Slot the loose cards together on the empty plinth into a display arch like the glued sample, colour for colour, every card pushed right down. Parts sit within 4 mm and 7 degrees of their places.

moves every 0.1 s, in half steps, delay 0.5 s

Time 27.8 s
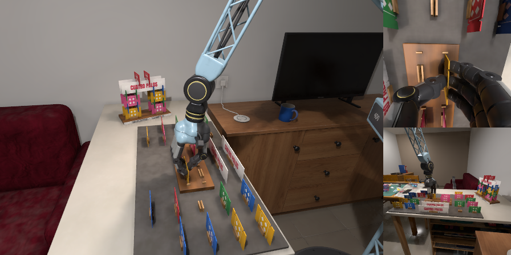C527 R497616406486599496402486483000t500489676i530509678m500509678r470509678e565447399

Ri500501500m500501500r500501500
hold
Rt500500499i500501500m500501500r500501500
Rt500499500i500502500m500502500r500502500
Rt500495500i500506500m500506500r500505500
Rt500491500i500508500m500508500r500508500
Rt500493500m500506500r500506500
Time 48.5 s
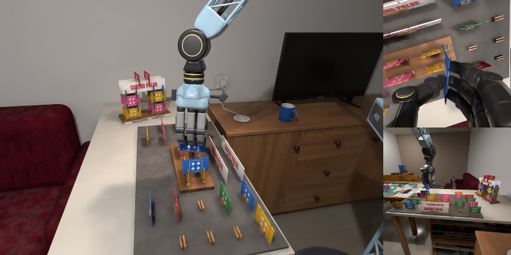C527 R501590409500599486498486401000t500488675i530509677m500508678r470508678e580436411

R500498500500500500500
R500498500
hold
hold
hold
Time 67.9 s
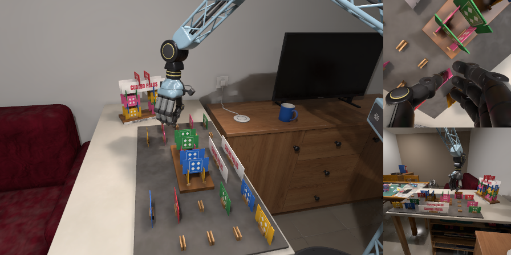C527 R477604467492599491430487429016t500479676i530518679m500519678r470518678e564465429

R495512504502520501500
hold
hold
hold
hold
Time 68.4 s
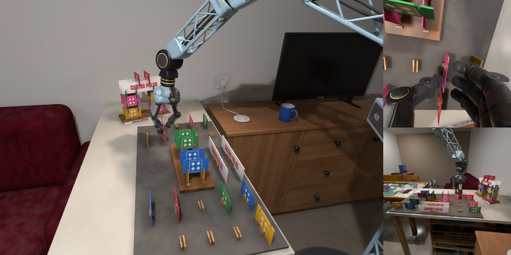C527 R471612474488599496403488478016t500479676i530518679m500519678r470518678e557473425

R502518501t500503500i500495500m500496500r500496500
R502534501t500505500i500494500m500495500r500494500
R502542501i500494500m500495500
R500532500t500505500i500494500m500495500r500494500
R501518498t500505500i500494500m500495500r500494500
R501508498t500505500i500495500m500495500r500494500
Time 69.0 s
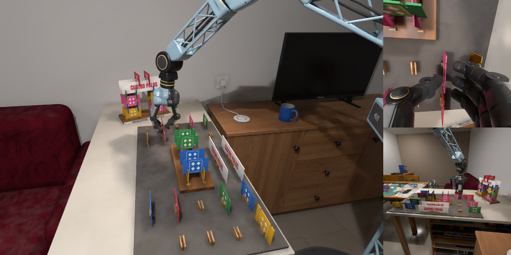C527 R470612473488599497403487481016t500479676i530518679m500519678r470518678e557473424

Rt500505500m500495500
R501498498t500502499i500497498m500499499r500498499
R501472498t500506497i500495497m500498498r500496497
R502440497t500510495i500493497m500496498r500494497
R508404484i500493497m500495498r500494497
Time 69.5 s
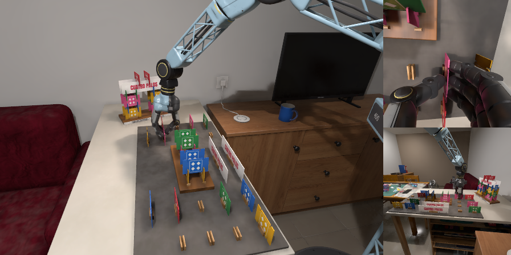C527 R471620474488599497403487481002t500486676i530509679m500511678r470510679e555478426

R516390463t500510495i500493497r500493497e529416457
R524398433
R535416407
R544442389
R547462381
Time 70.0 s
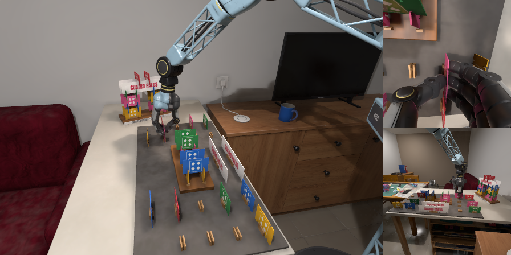C527 R471612473487599497403487481000t500488675i530508678m500509678r470509678e558470424

R547480376
R546488374
R549494373
R548496375
R546500383
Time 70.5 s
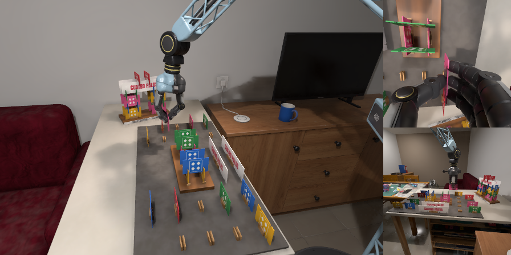C527 R479591453487599498403487481000t500488675i530508678m500509677r470508678e568447408

R538502395
R530508420
R519512446
R508508475498500499500
hold
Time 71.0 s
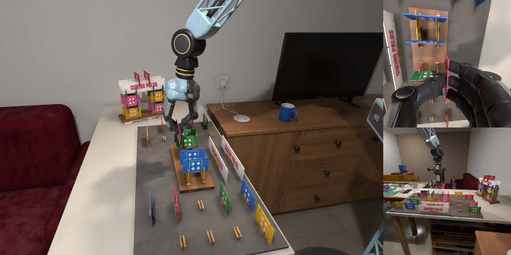C527 R491589421487599498403487481000t500488675i530508678m500509677r470508678e575435391

R502500501
R502500501498500499500
hold
hold
R499504502
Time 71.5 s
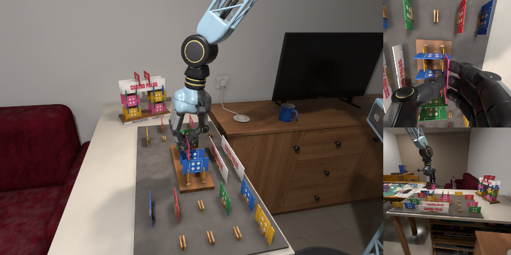C527 R497591406487599498403487481000t500488675i530508678m500509677r470508678e577432385

R497510501501502498500
R497516501
R498518499
R500520500
R502522501
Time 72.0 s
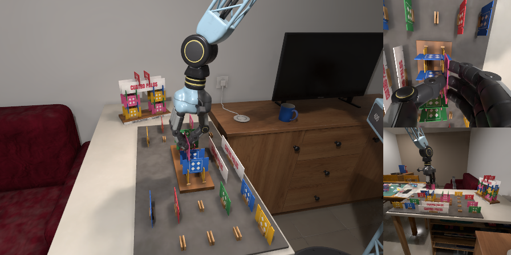C527 R497590406488599497403488481000t500488675i530508678m500509677r470508678e577433386

R500524500e485512498
R500520500
R500512500
hold
hold
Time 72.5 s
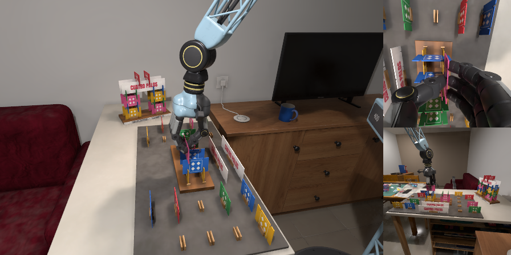C527 R497595406489599497402489482000t500488675i530508678m500509677r470508678e573435386

Rt500505498i500497499m500498499r500497499
Rt500501500i500499500m500499500r500499500
Rt500499500i500501500m500501500r500501500
Rm500501500
Rt500499500i500501500m500501500r500501500
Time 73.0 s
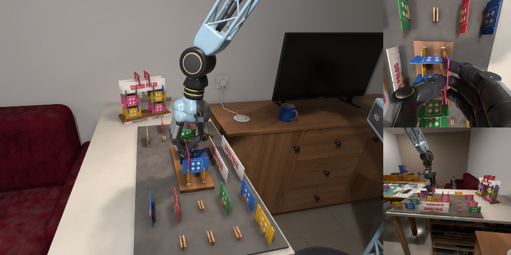C527 R497598406489599497402488482000t500488675i530508678m500508677r470508678e572437386

R500502500t500499500i500501500m500502500r500501500
Rt500495500i500506500m500505500r500506500
Rt500492500i500509500m500508500r500508500
Rt500493500
Rt500497500
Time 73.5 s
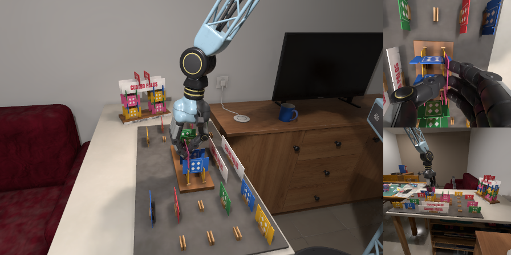C527 R497598406489599497402488482001t500486675i530509678m500510678r470510678e572437386

Rr500502500
hold
R500484500
R500456500
R502438515
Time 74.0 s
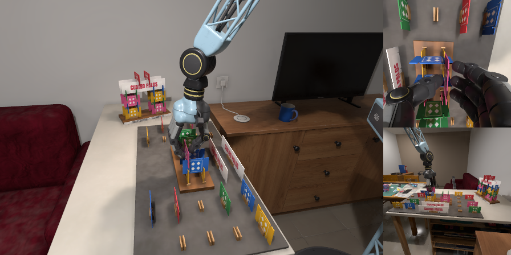C527 R497598406489599497402488482016t500479676i530518678m500518678r470518678e572437386

R503440542
R504464578
R505490611
R508512629
R510524635
R509528632
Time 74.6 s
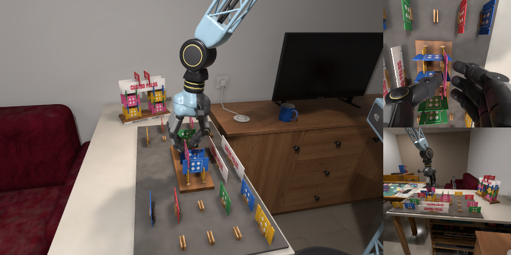C527 R497590408489599497402488482016t500479676i530519678m500518678r470518678e577432386

R509532632e487538576
R507534631e488542574
R507536631e490546578
R507536631501500503500e493550580
R510536630
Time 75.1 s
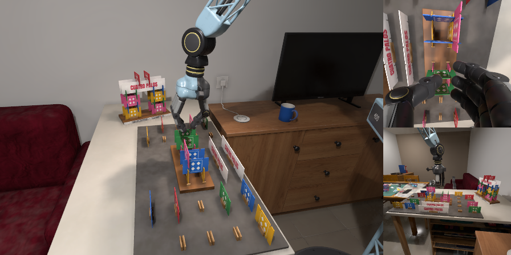C527 R498590436489599497402489482016t500479676i530519678m500518678r470518678e576437404

R509538627
R507540628502500501500
R507540624
R508540615502498501500
R507536593
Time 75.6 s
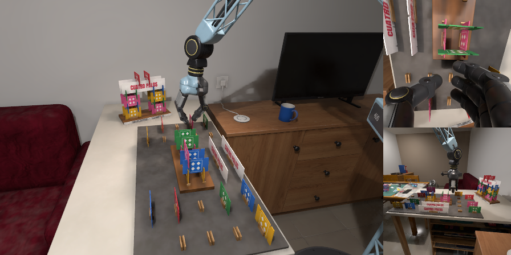C527 R500598466489599497402488481016t500479676i530519678m500518678r470518678e574446420

R504530566
R503520537
R501508514
hold
hold
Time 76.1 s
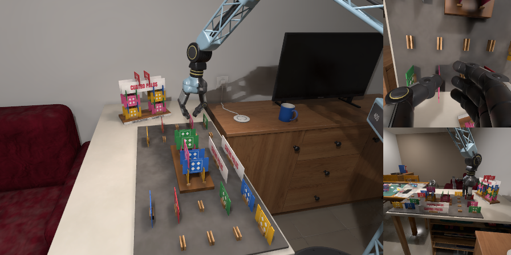C527 R501608498488599496403488481016t500479676i530519678m500518678r470518678e573462439

hold
R500518500t500501501i500497500m500499501r500498500
R500534500t500504501i500494500m500496501r500495500
R501542498t500505500m500495500r500495500
R500530500t500506500i500494500m500494500r500495500
